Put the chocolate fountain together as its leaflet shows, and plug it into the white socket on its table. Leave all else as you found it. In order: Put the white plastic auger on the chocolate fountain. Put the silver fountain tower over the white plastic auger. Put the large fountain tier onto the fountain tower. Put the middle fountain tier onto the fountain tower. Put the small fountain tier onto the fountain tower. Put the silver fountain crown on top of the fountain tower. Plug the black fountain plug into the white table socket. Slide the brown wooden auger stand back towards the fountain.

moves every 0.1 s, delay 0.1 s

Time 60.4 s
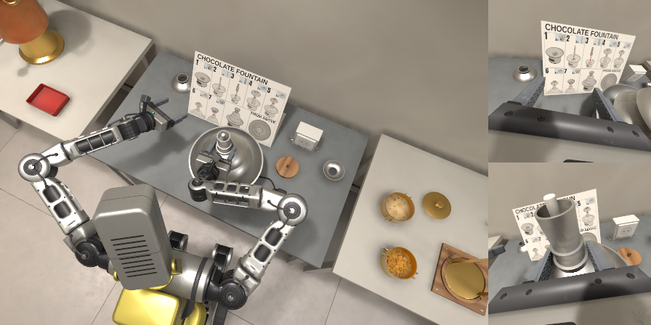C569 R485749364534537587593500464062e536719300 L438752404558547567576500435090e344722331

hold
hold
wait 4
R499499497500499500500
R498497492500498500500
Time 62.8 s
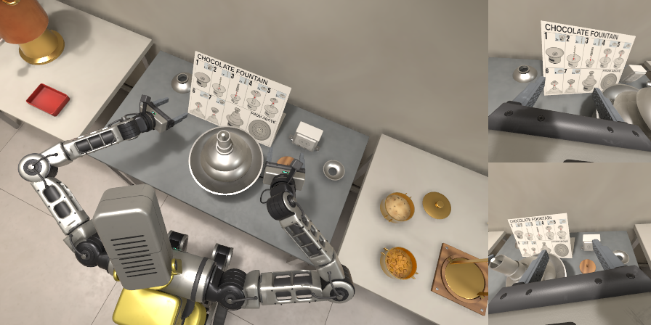C569 R536718344516546587598501481084e565730249 L438752404558547567576500435090e344722331

R529488499499500500500
R520492499
R511495499
R505498500
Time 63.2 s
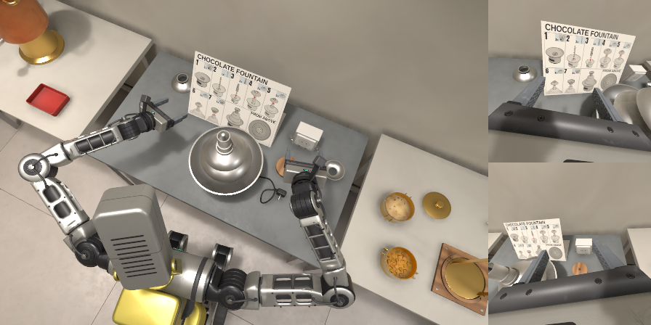C569 R547713343516547587598500482084e566731246 L438752404558547567576500435090e344722331

hold
hold
hold
B504500499
B515500497
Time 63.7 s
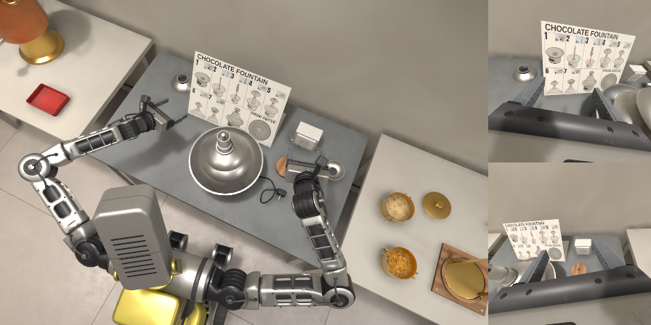C569 R548713343516547587598500482084e566731246 L438752404558547567576500435090e344722331

R500501501 B531500493
B542500491
B543500491
B535499492
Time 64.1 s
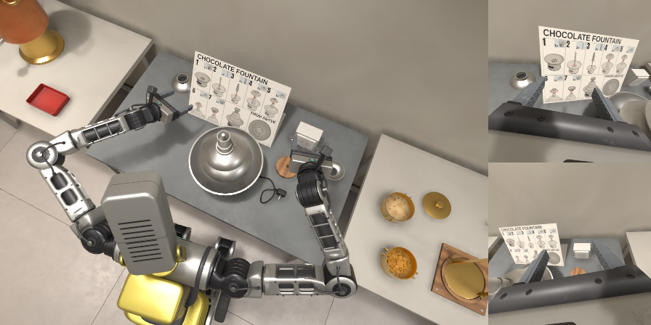C569 R552713352517547586598500480084e569731255 L444752415559547566574500433090e348722344

B519499495
hold
hold
hold
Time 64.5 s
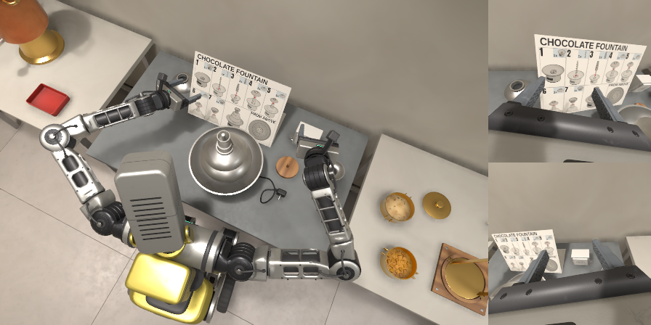C569 R557713360519547586598500478084e572732262 L450753425560547565573500432090e353722356

hold
hold
R500501500 L499500501
R503506500500501500500 L497502505500499500500
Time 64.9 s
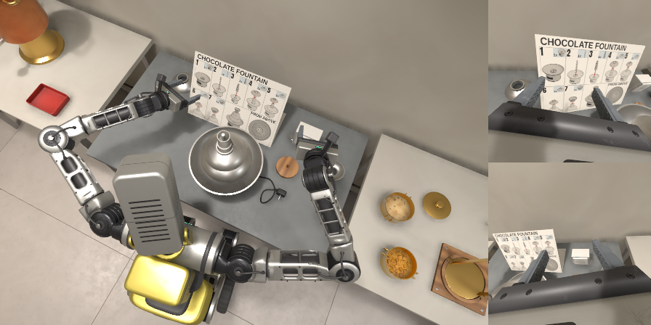C569 R557713360519547586598500479084e572731262 L449752424560547565573500432090e353722355

R506513499499503501505 L493504510501497500500
R511522498498505501500 L487506517501495499500
R515530498498507501506 L481509524501493498497
R519539497498509502500 L476512531502491499500
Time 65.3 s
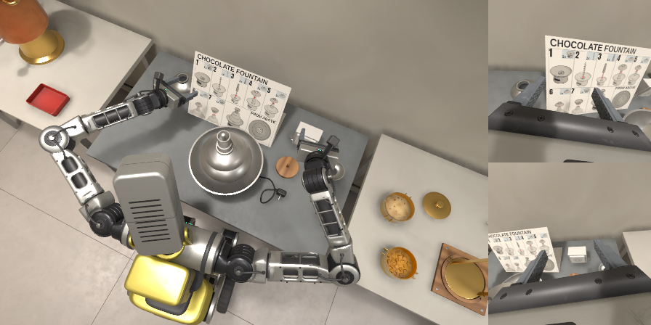C569 R560720359523549584596501473095e572734260 L445754430556546569577500436090e352723355

R522545496497510502505 L473514535503489499500
R523547496497510501500 L472516537503488498500
R522547496497511501506 L471518538503488498500
R522548495496511502500 L473521538503489498500
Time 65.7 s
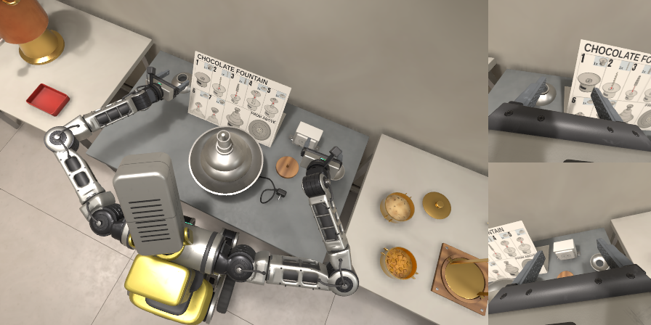C569 R570740358534553578591502458106e572740253 L433761446545542579587500450087e352729357

R522548495496510502504 L478525537502489498497
R522548496497510501500 L485531534502489499500
R522548496497510501500 L491535531502491500500
R522548497497509501500 L497538528501492500500
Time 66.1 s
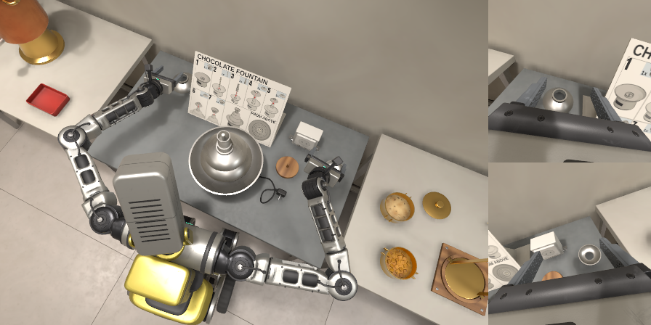C569 R580762356545557568583501444110e572744250 L425774462533538586594500465084e357738362

R522547498498508501500 L502538525501494500500
R520547501498507501500 L505534520500496500500
R519545504498506501500 L505528515500497500500
R516540505499505501500 L505520510
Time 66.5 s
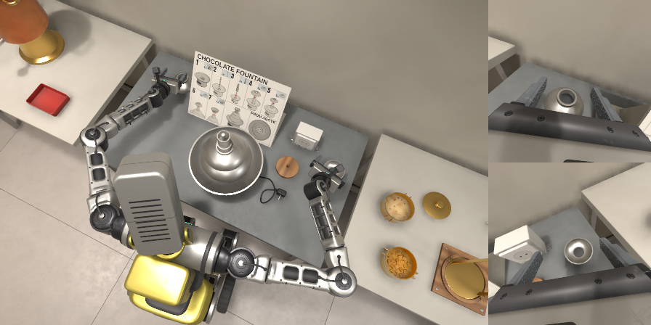C569 R589783355552561561576500435110e572746250 L426789472526538589596500472084e368748367

R512533506 L503513506500499500500
R508523505499501500500e501499510 L502505503e505503501
R506514503499501500500 Le502499500
R503505502 L500500500
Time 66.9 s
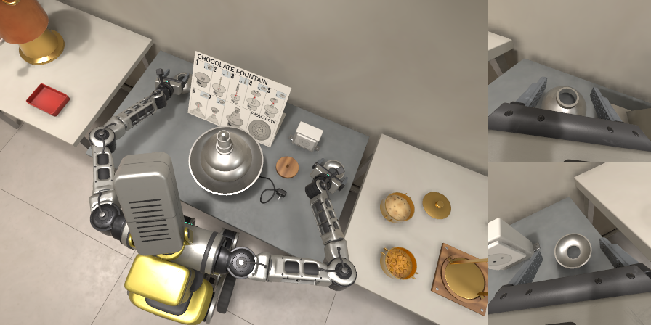C569 R594796358554562558573500432110e573747255 L427794475524538589596500474084e374753369

hold
hold
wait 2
L502505501
L503511502
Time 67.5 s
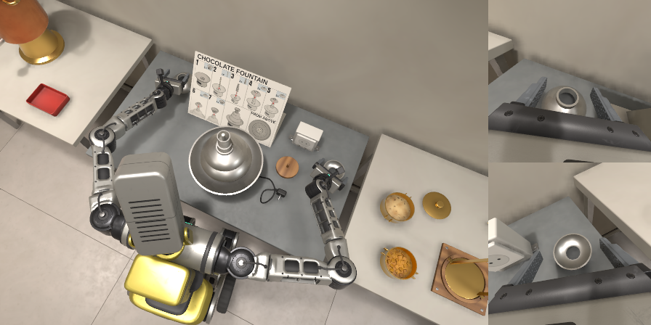C569 R595797358554562557573500432110e573747256 L427794475524538589596500474084e374753369

L504517504
L505519506501500500497
L504518507
L502515507500500500492
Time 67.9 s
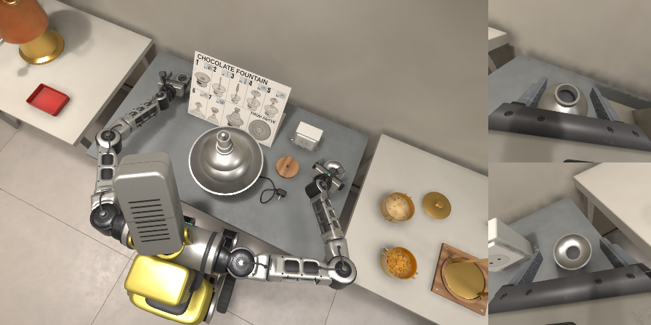C569 R595797358554562557573500432110e573747256 L429801477524537590596500474081e378758369

L501511506
L501509504
L501505502
hold
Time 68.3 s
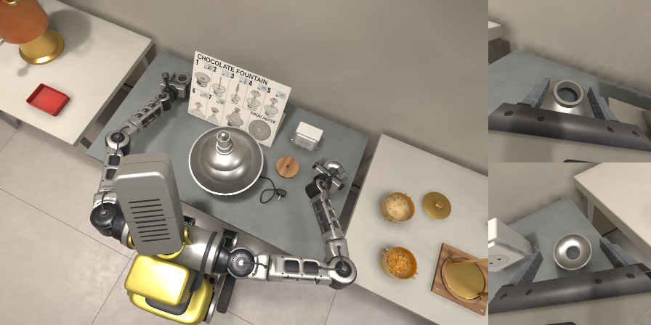C569 R595797358554562557573500432110e573747256 L429806479525537590596500473073e384762370

hold
L500499500500500500460
L500499500500500500460
L500500500500500500460
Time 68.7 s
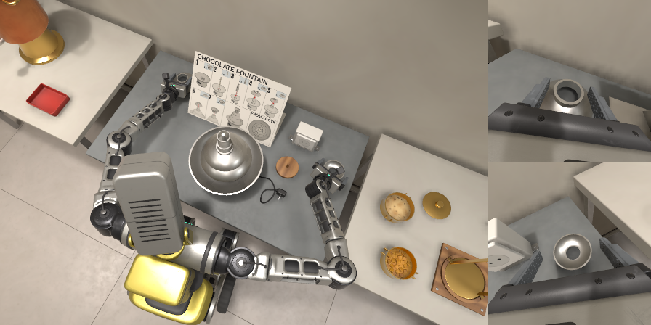C569 R595797358554562557573500432110e573747256 L429807479524537590596500473068e385762369

L500500500500500500490
L500500500500500500490
L500497500500500500490
L500492500
L500487500
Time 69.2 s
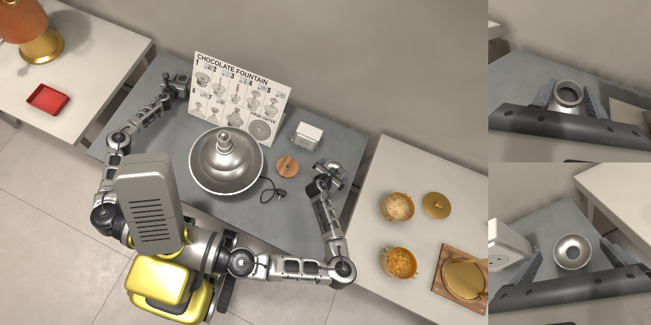C569 R595797358554562557573500432110e573747256 L429806479525537590596500473053e385762370

L500484500
L500486500
L500490500
hold
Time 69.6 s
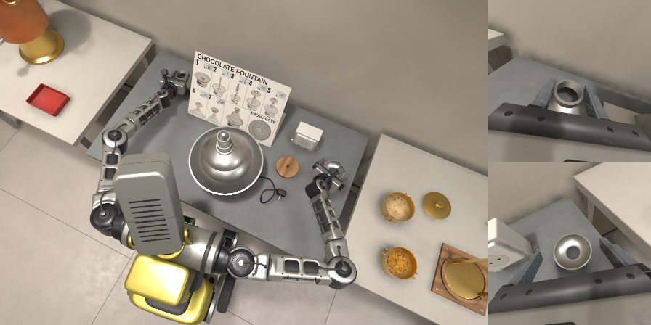C569 R595797358554562557573500432110e573747256 L429800479524537590596500473053e383757370

L500498500
hold
hold
L498494498
L496488494
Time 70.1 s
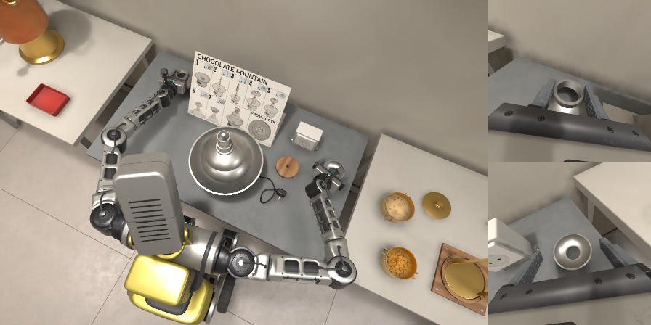C569 R595797358554562557573500432110e573747256 L429799479524537590596501473053e382756370

L493479490500501500500
L492471486500502500500
L491463481500502500500
L491459477500502500500
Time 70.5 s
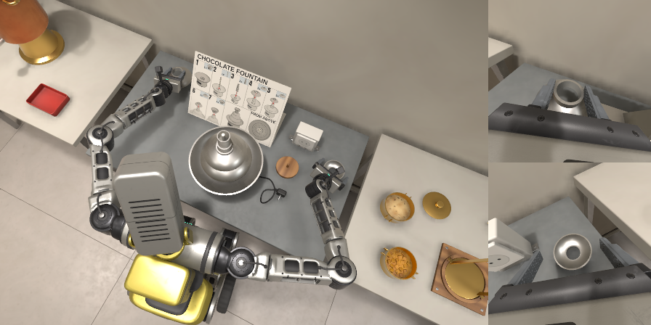C569 R595797358554562557573500432110e573747256 L426788474526537589596501472053e373750369

L492457474500503500500
L494457472500503500500
L498458470500503500500
L504459468500503500500
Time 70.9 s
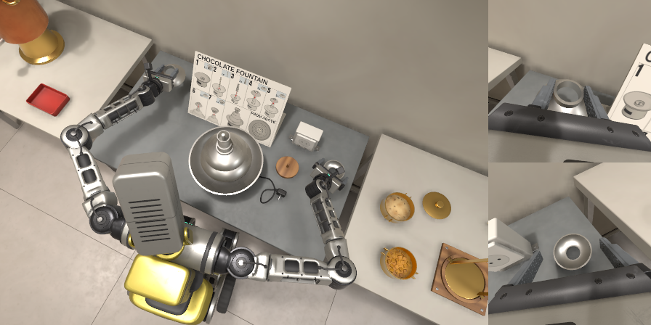C569 R595797358554562557573500432110e573747256 L423769462529537588595501468053e359738363

L510462466500504500500
L516465464500505500500
L521468464500505500500
L525470464500506500500
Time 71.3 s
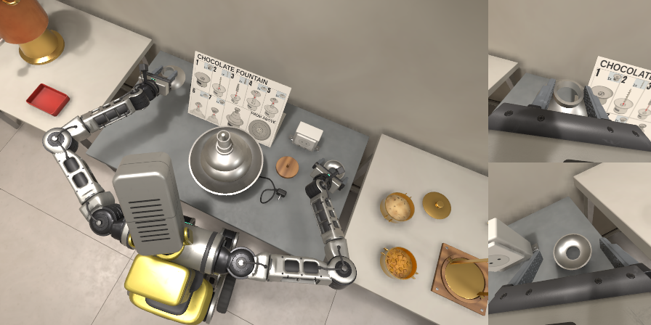C569 R595797358554562557573500432110e573747256 L428753446535537586593501463053e351730357

L527471464500506500500
L528472463500506500500e503482495
L529474463500506500500
L530475464499506500500
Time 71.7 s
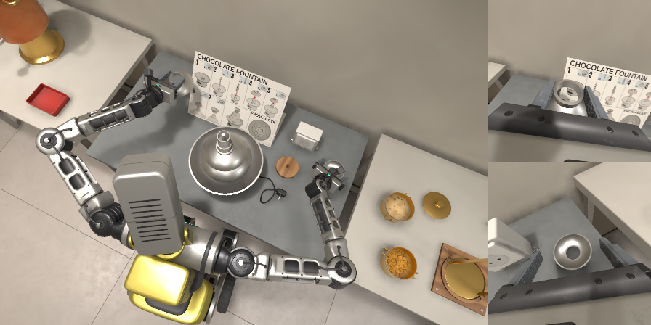C569 R595797358554562557573500432110e573747256 L439740430542537583589501454053e350723354

L530475464499507500500
L530475463500507500500
L529476462500506500500
L529476462500506500500
